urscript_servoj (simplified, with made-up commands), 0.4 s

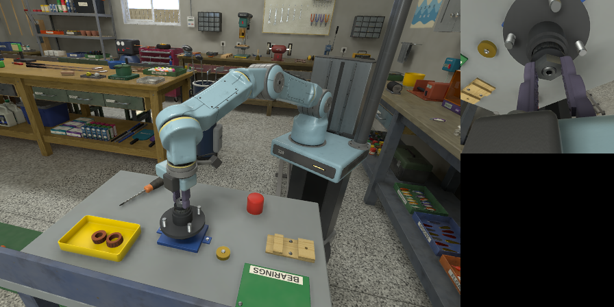R joints -3 66 7 40 -33 88 -24, 765 61 122, -1 -1 -100, 11 -99 1, 24. Torso joints 576. Camera 1024 470 505, -63 -63 -46, -72 70 3
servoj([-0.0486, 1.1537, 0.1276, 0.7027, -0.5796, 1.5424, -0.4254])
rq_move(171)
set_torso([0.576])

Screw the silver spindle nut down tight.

servoj([-0.0800, 1.1864, 0.0122, 0.6240, -0.4796, 1.5873, 0.1726])
rq_move(255)
